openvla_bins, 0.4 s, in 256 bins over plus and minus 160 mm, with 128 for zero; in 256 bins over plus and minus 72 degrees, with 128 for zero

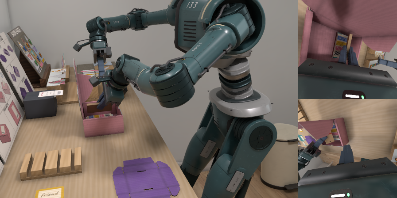R -177 -86 1365, 14 97 -21, -15 23 96, 0. L -164 18 1220, -49 57 66, -19 -81 55, 7. Base. Camera 451, -5 -95 -30

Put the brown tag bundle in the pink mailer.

128 128 128 128 128 128 1 127 135 137 128 128 128 70 128 128 128
